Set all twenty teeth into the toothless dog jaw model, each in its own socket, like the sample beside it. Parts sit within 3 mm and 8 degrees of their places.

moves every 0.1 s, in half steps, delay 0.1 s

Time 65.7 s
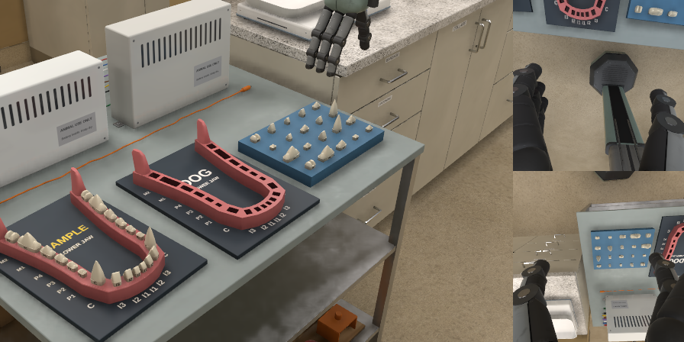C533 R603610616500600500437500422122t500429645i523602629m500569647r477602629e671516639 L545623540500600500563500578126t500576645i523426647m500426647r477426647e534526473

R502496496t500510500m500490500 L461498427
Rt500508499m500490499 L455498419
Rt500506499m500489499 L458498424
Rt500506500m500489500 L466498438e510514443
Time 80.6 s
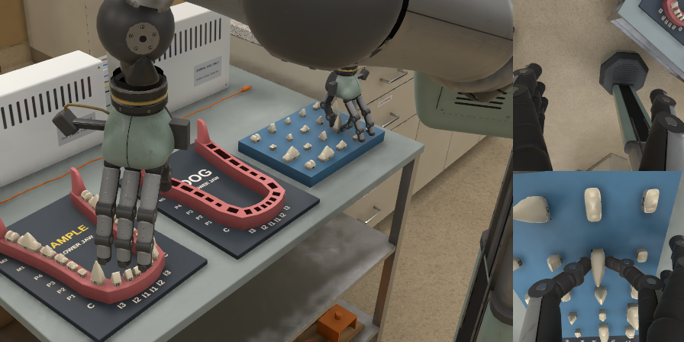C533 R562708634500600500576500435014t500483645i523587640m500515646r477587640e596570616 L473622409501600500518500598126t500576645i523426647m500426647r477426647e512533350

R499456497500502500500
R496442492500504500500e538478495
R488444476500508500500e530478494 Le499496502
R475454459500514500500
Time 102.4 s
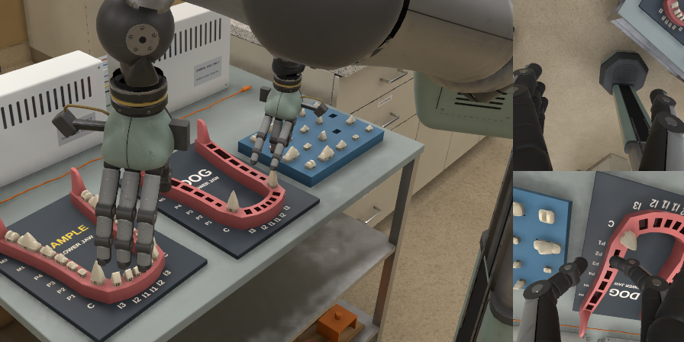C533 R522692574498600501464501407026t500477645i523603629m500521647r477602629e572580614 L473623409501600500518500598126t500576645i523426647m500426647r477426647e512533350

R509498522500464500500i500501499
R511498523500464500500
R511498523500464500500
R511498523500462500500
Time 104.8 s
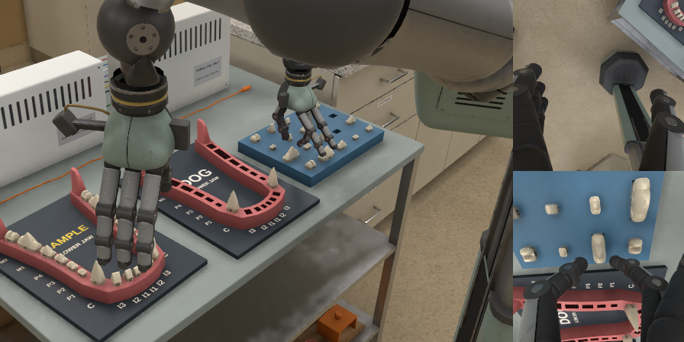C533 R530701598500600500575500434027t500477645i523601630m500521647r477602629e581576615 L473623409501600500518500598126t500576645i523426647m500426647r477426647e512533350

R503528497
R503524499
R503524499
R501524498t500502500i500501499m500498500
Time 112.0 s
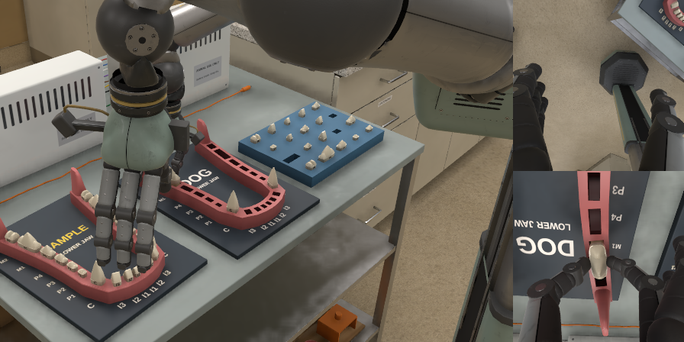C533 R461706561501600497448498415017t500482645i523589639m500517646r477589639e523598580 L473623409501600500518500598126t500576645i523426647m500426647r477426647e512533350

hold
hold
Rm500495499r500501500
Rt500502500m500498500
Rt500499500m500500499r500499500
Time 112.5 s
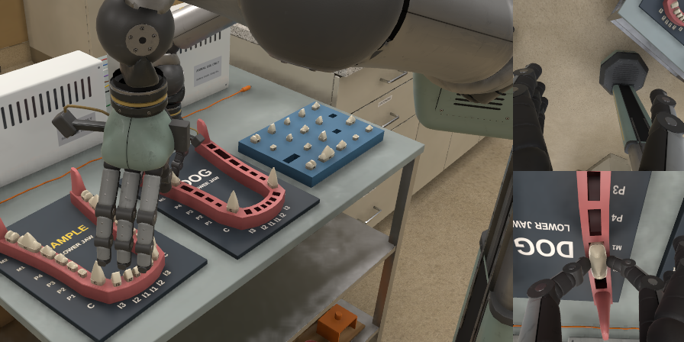C533 R461707561501600497448498415017t500482645i523589639m500517647r477590639e523599579 L473623409501600500518500598126t500576645i523426647m500426647r477426647e512533350

Rm500501500r500499500
Rt500499500
R504496500t500499500m500501500
R504492500t500498500m500502500
R502484501t500497500m500503500
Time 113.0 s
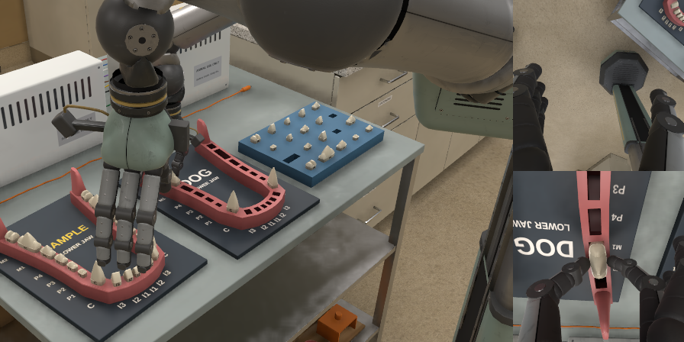C533 R461706561501600497448498415020t500480645i523589639m500518647r477589639e523598580 L473623409501600500518500598126t500576645i523426647m500426647r477426647e512533350

R502474501i500506496r500506496
R504460501t500498500i500509494r500510494
R509454504500504500500i500509494r500510493
R521462508500510500500i500507494r500507495
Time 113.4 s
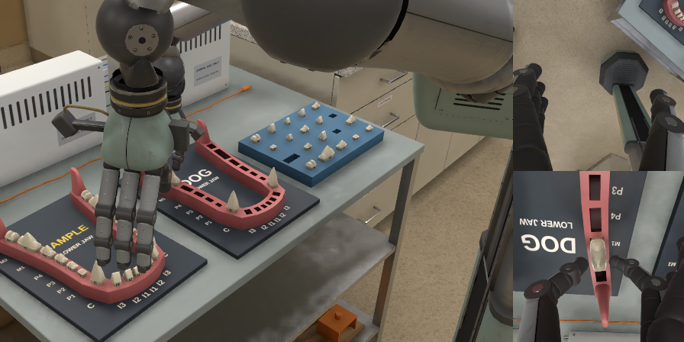C533 R461703561501600497448498415025t500478645i523592637m500521647r477592637e524596582 L473623409501600500518500598126t500576645i523426647m500426647r477426647e512533350

R538480512500518500500i500504496r500503497
R554492520500528500500i500503497r500504496
R565496526500534500500e550496544
R569498528500536500500r500503498
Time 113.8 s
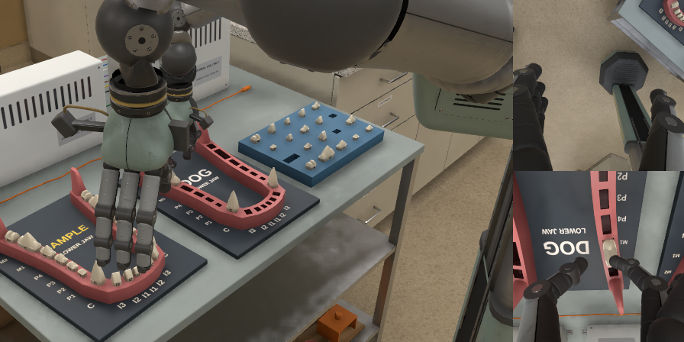C533 R467696563501600497439498421026t500477645i523601630m500521647r477600632e531594590 L473623409501600500518500598126t500576645i523426647m500426647r477426647e512533350

R570500528500536500500
R570500529500538500500r500503497
R570498529502538501500
R569498528500536500500
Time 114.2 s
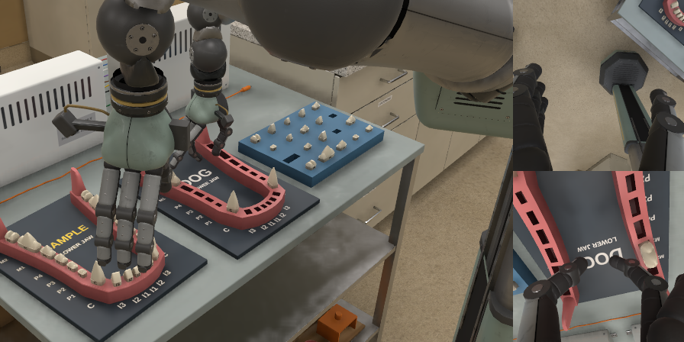C533 R481696570500600498420498440026t500477645i523602629m500521647r477601631e544593600 L473623409501600500518500598126t500576645i523426647m500426647r477426647e512533350

R570498529500538500500
R569498528501538498500
R571500527501536498500
R571500527500536500500
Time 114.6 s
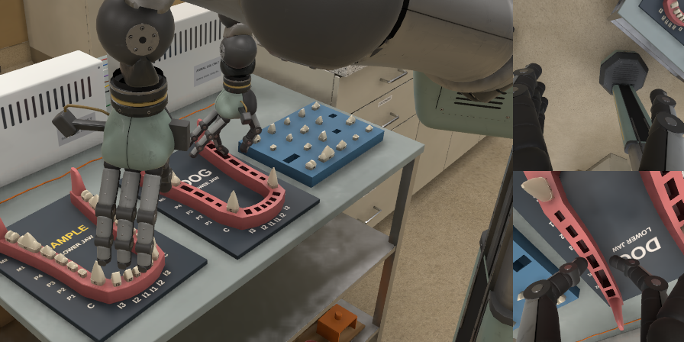C533 R498696577499600498405499469026t500477645i523602629m500521647r477602629e558591607 L473623409501600500518500598126t500576645i523426647m500426647r477426647e512533350

R570498529502538501500
R570498529502538501500
R569498528500536500500
R569498528500536500500
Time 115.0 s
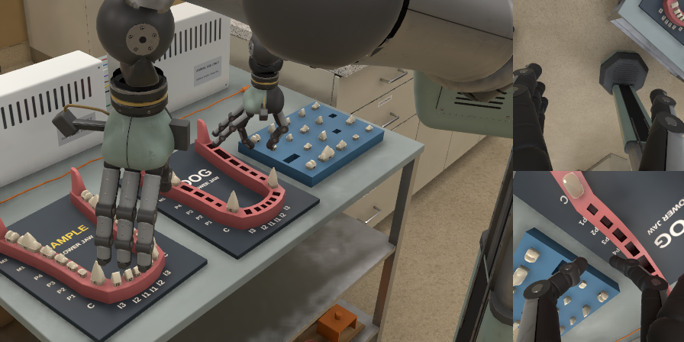C533 R513696583499600500400499497026t500477645i523602629m500521647r477602629e571587612 L473623409501600500518500598126t500576645i523426647m500426647r477426647e512533350

R569498526500538500500
R571498527501538498500
R569498526501536498500
R569500528500536500500
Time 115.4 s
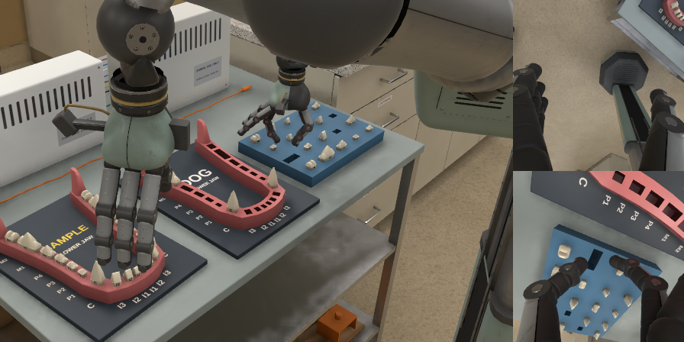C533 R528696590499600500403500525026t500477645i523602629m500521647r477602629e583580615 L473623409501600500518500598126t500576645i523426647m500426647r477426647e512533350

R569500528500536500500
R570500529500538500500
R567502525500536500500
R558508522500530500500
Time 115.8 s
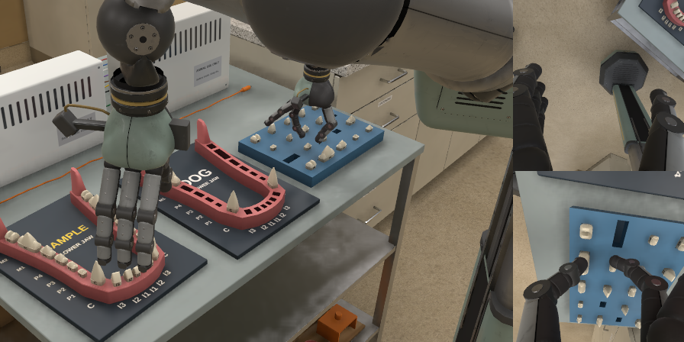C533 R542696596500600500414500551026t500477645i523602629m500521647r477602629e593572616 L473623409501600500518500598126t500576645i523426647m500426647r477426647e512533350

R543516516500522500500
R526518510500514500500
R511512504
R504506500
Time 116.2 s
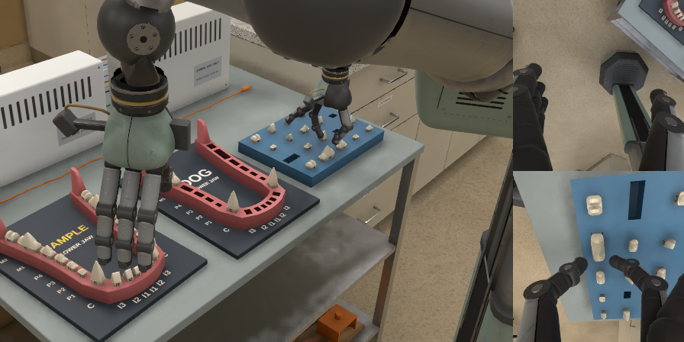C533 R551699600500600500424500565026t500477645i523602629m500521647r477602629e596568616 L473622409501600500518500598126t500576645i523426647m500426647r477426647e512533350

hold
hold
hold
R501512498
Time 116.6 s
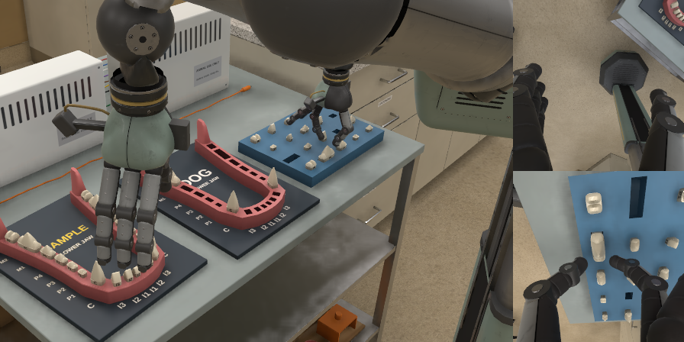C533 R552700600500600500425500566026t500477645i523602629m500521647r477602629e596569616 L473623409501600500518500598126t500576645i523426647m500426647r477426647e512533350

R500526500
R500530500
R501526498
R503524499
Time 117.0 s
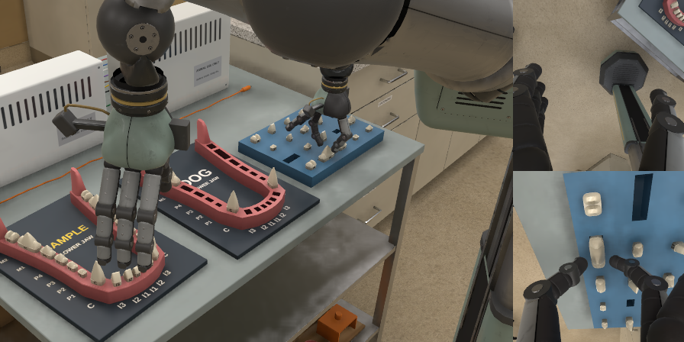C533 R552706601500600500424500566026t500477645i523602629m500521647r477602629e594572616 L473623409501600500518500598126t500576645i523426647m500426647r477426647e512533350

R503522499t500502500m500498500
R501518498t500505500m500495500
R501512498t500505500m500495500
R503506499t500505500m500495500
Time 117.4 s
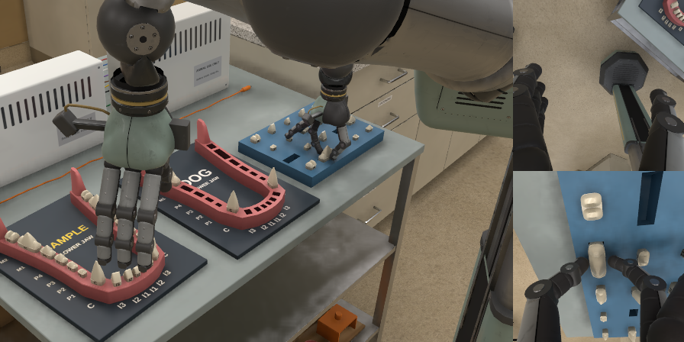C533 R552710600500600500425500566021t500480645i523602629m500518647r477602629e593576615 L473623409501600500518500598126t500576645i523426647m500426647r477426647e512533350

Rt500500499m500495500
Rt500501500m500499500
Rt500504499i500498502m500494498r500498502
R503502499t500507498i500495504m500492497r500494505
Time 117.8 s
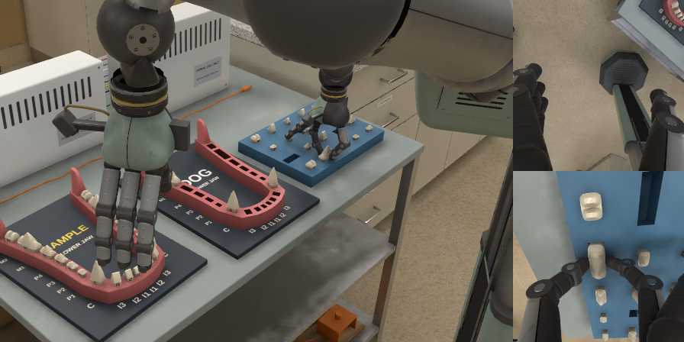C533 R552710600500600500425500566018t500480645i523602629m500516647r477602629e592576615 L473623409501600500518500598126t500576645i523426647m500426647r477426647e512533350

Ri500494505r500494505
Ri500494505m500492497r500494505
Ri500494505r500494505
Ri500493505r500493505
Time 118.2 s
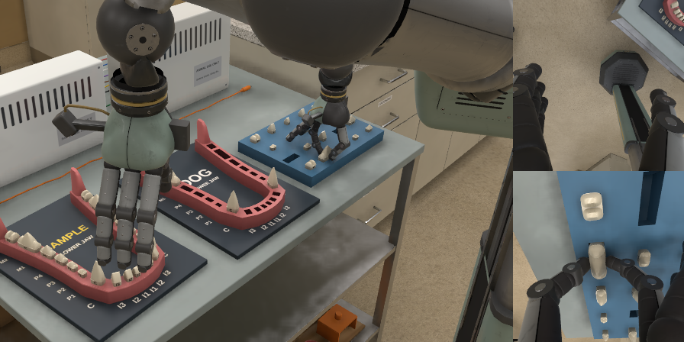C533 R552711600500600500425500566016t500482645i523596635m500516646r477596635e592576615 L473623409501600500518500598126t500576645i523426647m500426647r477426647e512533350

R503500499t500505499i500493504m500493498
R501498498t500504499i500494504
R501496498i500495503m500494498r500498501
R501494498i500498501r500498501
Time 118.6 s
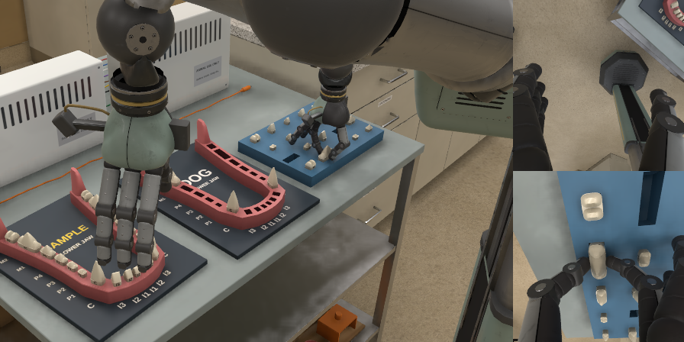C533 R552710600500600500425500566017t500482645i523588640m500516647r477589639e592576615 L473623409501600500518500598126t500576645i523426647m500426647r477426647e512533350

R503486499t500503499i500500499m500495498
R502480501i500502499
R500478500i500503499r500501499
R499474497500498500500i500502499r500502499
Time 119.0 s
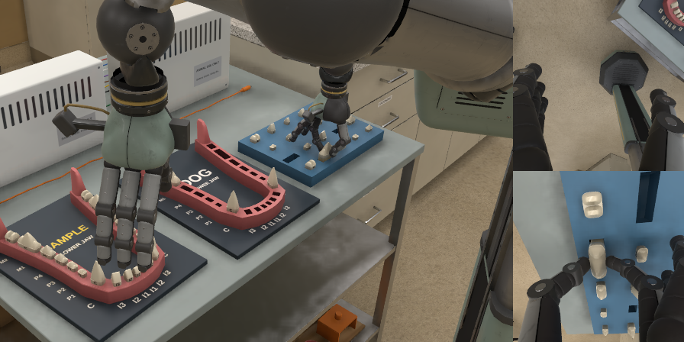C533 R552708601500600500424500566017t500481645i523588640m500516646r477588640e593574615 L473622409501600500518500598126t500576645i523426647m500426647r477426647e512533350

R499460497
R494450498500496500500
R482458496500488500500
R470472495500480500500
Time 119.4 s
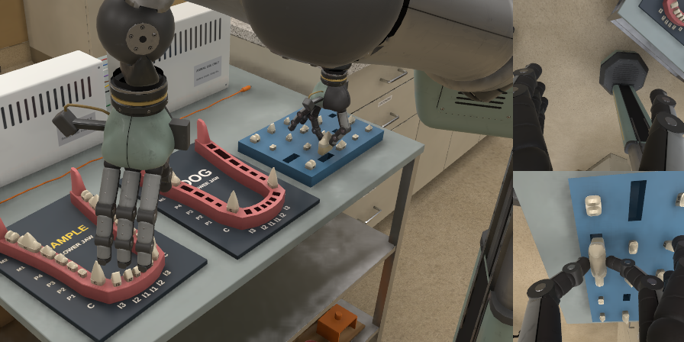C533 R550699600500600500422500563017t500481645i523589639m500516646r477590639e596569616 L473622409501600500518500598126t500576645i523426647m500426647r477426647e512533350

R457486495500472500500
R449494494498466499500
R445498492499466497500
R445500492501466498500
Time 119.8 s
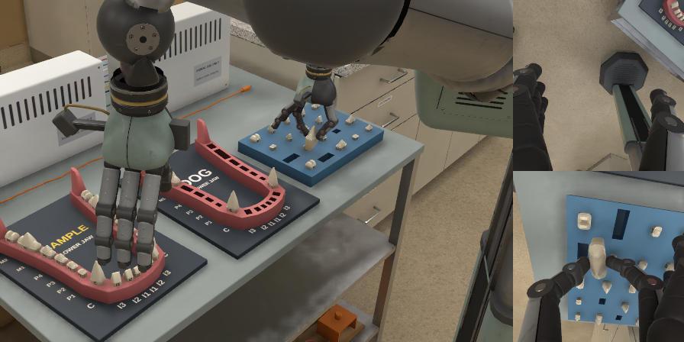C533 R540697599500600499411501545017t500481645i523589639m500516646r477590639e593572616 L473623409501600500518500598126t500576645i523426647m500426647r477426647e512533350

R445498492500464500500e458530497
R448498491500464500500e458524497
R445498492500464500500
R447500493500464500500
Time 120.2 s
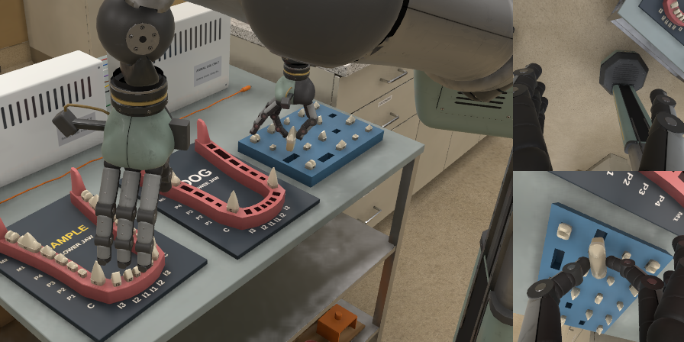C533 R528697598501600500402501519017t500481645i523589639m500516646r477590639e585578615 L473623409501600500518500598126t500576645i523426647m500426647r477426647e512533350

R445498492500466500500
R445498492500466500500
R445498492502464501500
R445498492502464501500
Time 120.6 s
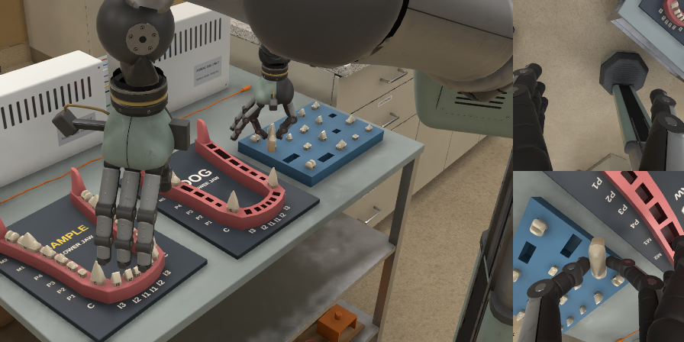C533 R516697596501600500400501492017t500481645i523589639m500516646r477590639e576583614 L473623409501600500518500598126t500576645i523426647m500426647r477426647e512533350

R445498492500466500500
R447498493500466500500
R447498493500464500500
R445498492500464500500
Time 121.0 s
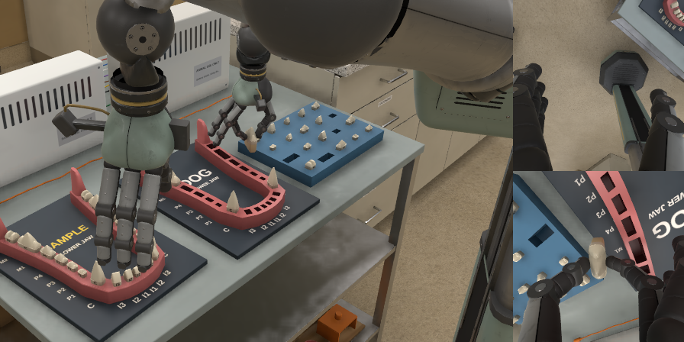C533 R504697595501600500406501466017t500481645i523589639m500516646r477590639e566588611 L473623409501600500518500598126t500576645i523426647m500426647r477426647e512533350

R445498492500466500500
R449498494502466501500e445502482
R459500495503472499500e453502482
R469502497502480501500
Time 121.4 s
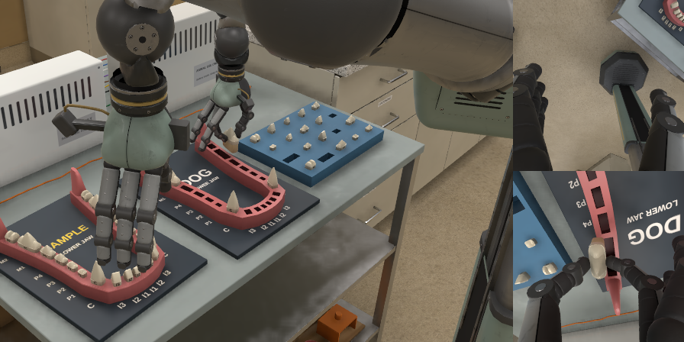C533 R492697593501600501418502443017t500481645i523589639m500516646r477590639e556590607 L473623409501600500518500598126t500576645i523426647m500426647r477426647e512533350

R484508496500488500500
R494508498
hold
hold
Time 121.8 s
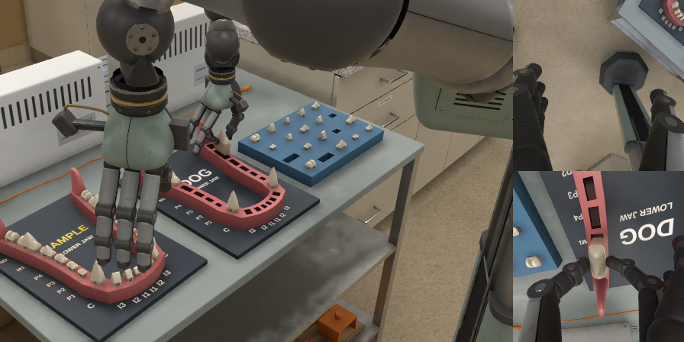C533 R488699593502600501422502437017t500481645i523589639m500516646r477590639e551591605 L473623409501600500518500598126t500576645i523426647m500426647r477426647e512533350

hold
R502500501
R502504501501502496500
R502508501
R501508498
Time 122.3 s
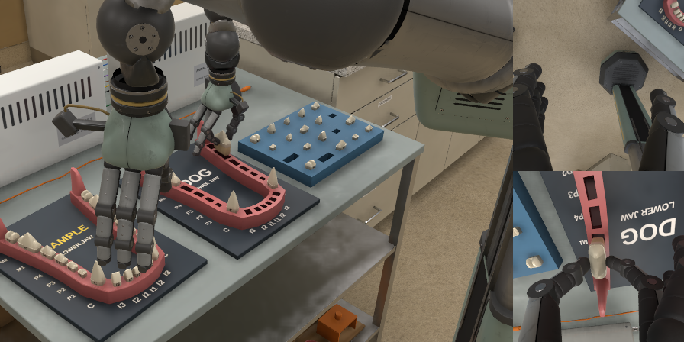C533 R489699593503600502422503438017t500481645i523589639m500516646r477590639e550592604 L473623409501600500518500598126t500576645i523426647m500426647r477426647e512533350

R503506499
R503506499
R504506500
R503508499
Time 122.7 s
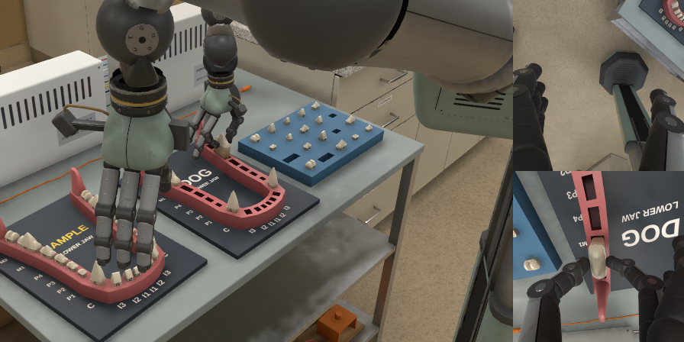C533 R488701593503600502422504438017t500481645i523589639m500516646r477590639e549593603 L473623409501600500518500598126t500576645i523426647m500426647r477426647e512533350

R502510501
R503510499
R503508499
R503510499
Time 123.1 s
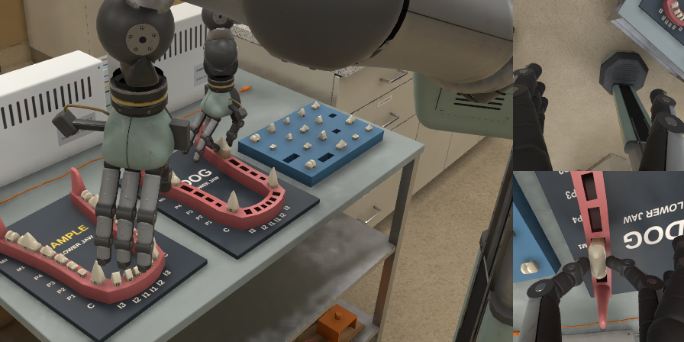C533 R489704593503600502422504438017t500481645i523589639m500516646r477590639e549594603 L473623409501600500518500598126t500576645i523426647m500426647r477426647e512533350

R501510498
R501510498
R502506501
hold
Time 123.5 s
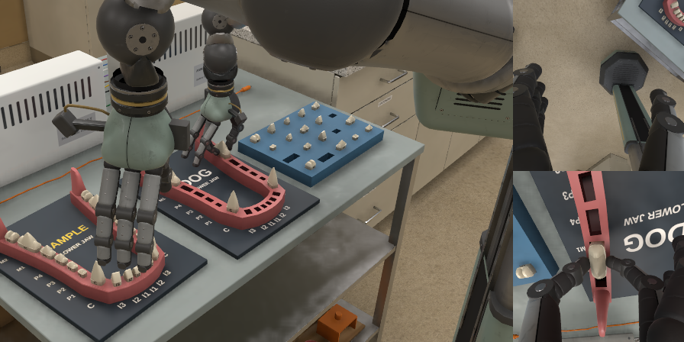C533 R488706593503600502422504438017t500481645i523589639m500516646r477590639e548595602 L473623409501600500518500598126t500576645i523426647m500426647r477426647e512533350

hold
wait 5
Rt500502499m500497499
Rt500499500m500499500
Rm500501500
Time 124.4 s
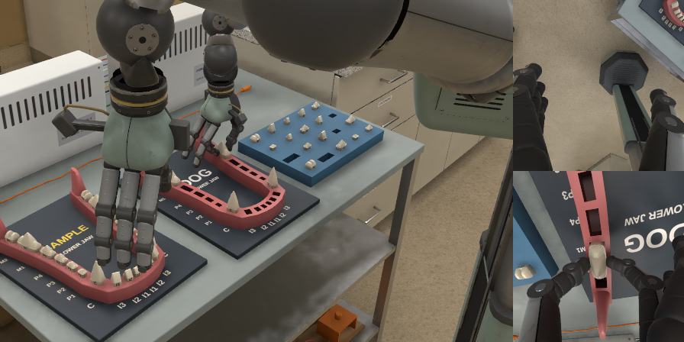C533 R489707593503600502422504438018t500481645i523589639m500517646r477590639e548595602 L473623409501600500518500598126t500576645i523426647m500426647r477426647e512533350

Rt500499500
R503496499t500499500m500501500
R503492499t500498500m500501500
R502484501t500497500m500503500
R502474501
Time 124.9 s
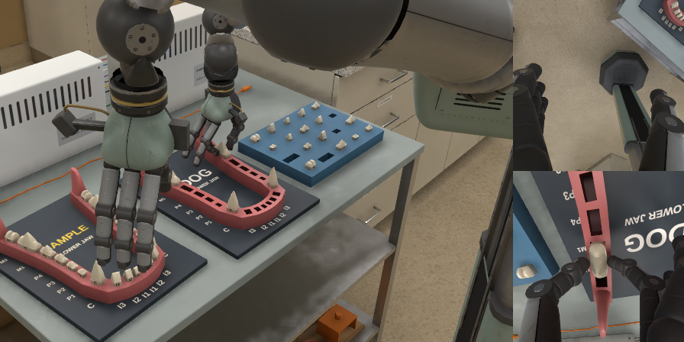C533 R489706593503600502422504438021t500479645i523589639m500518647r477590639e548595602 L473623409501600500518500598126t500576645i523426647m500426647r477426647e512533350

R503460499i500504497r500504497
R507454498500496500500i500509494r500508494
R518464503498488499500i500509493r500510493
R530480505498482499500t500502500i500510493m500498500r500509492
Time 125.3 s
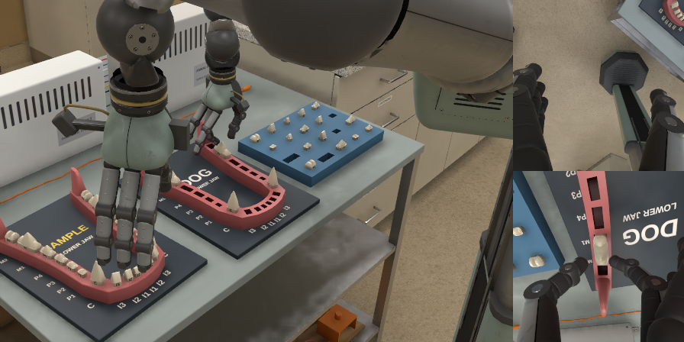C533 R490698593503600502423504436026t500478645i523595635m500521647r477595635e551591604 L473623409501600500518500598126t500576645i523426647m500426647r477426647e512533350

R541490509500474500500t500503499i500505496m500495499r500505496
R551496513500466500500t500501500i500504497m500499500r500503497
R557500513500462500500t500501500
R559500514498462499500r500501499
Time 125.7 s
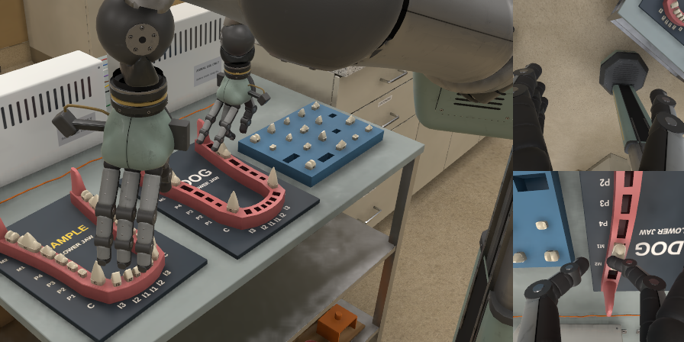C533 R497696596503600502436504423021t500479645i523602630m500518646r477602630e558588609 L473623409501600500518500598126t500576645i523426647m500426647r477426647e512533350

R557498513497462501500
R557498513499462502500
R557500513500462500500
R555498512498464499500
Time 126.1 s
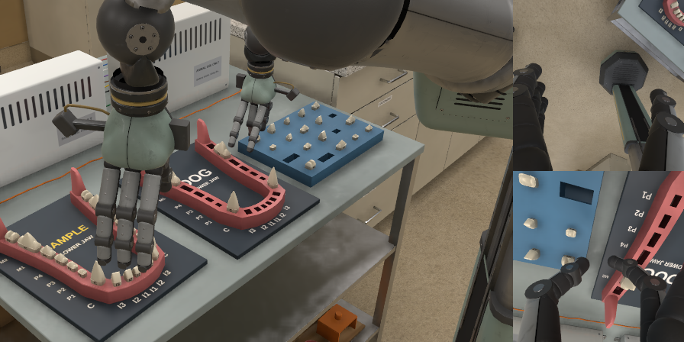C533 R511696599502600503464503407022t500480645i523603629m500519646r477603629e569584613 L473623409501600500518500598126t500576645i523426647m500426647r477426647e512533350

R557498513497464501500
R557498513499462502500
R559498514500462500500
R557498513498464499500
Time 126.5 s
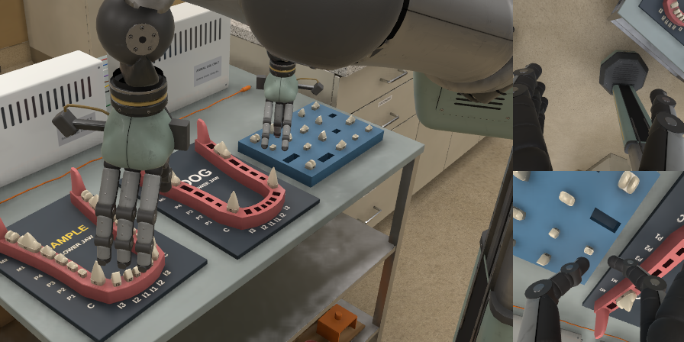C533 R523696602500600502492502400022t500480645i523603629m500519646r477603629e579579615 L473623409501600500518500598126t500576645i523426647m500426647r477426647e512533350

R555498512498462499500
R555498512500462500500
R557498513500464500500
R559498514498462499500
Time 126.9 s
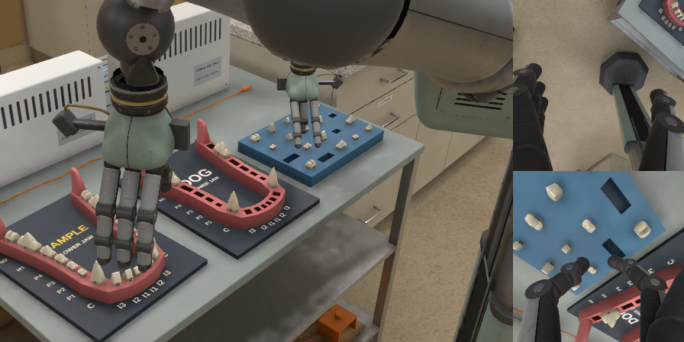C533 R535696605500600502520502402022t500480645i523603629m500519646r477603629e588574616 L473623409501600500518500598126t500576645i523426647m500426647r477426647e512533350

R557498513497462501500
R558498511497462501500
R556498510498462499500
R555500512500462500500
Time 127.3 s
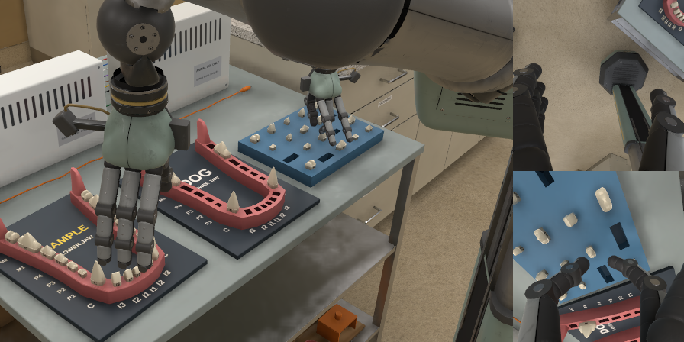C533 R547696608500600500547500412022t500480645i523603629m500519646r477603629e596568616 L473622409501600500518500598126t500576645i523426647m500426647r477426647e512533350

R555502512500464500500
R555506512500464500500
R545516510498470499500
R538526508498476499500
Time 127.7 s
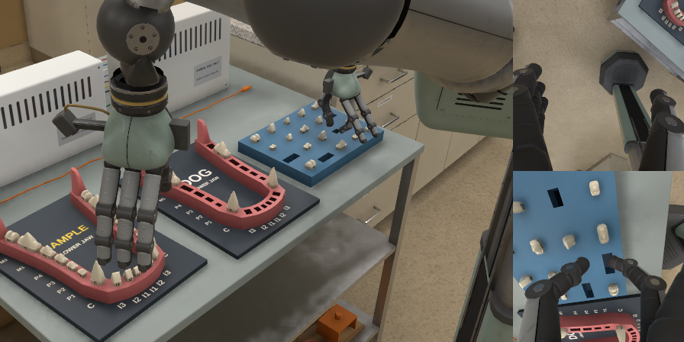C533 R559698612500600500569500428022t500480645i523603629m500519646r477603629e601564615 L473623409501600500518500598126t500576645i523426647m500426647r477426647e512533350

R522524504500486500500
R510518502500494500500
R503508499
hold
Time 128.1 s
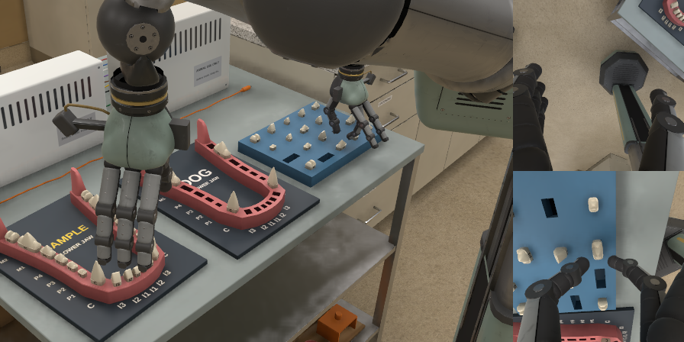C533 R562703613500600500576499435022t500480645i523603629m500519646r477603629e601565615 L473623409501600500518500598126t500576645i523426647m500426647r477426647e512533350

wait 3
R501498498
hold
hold
R501510498
R503524499
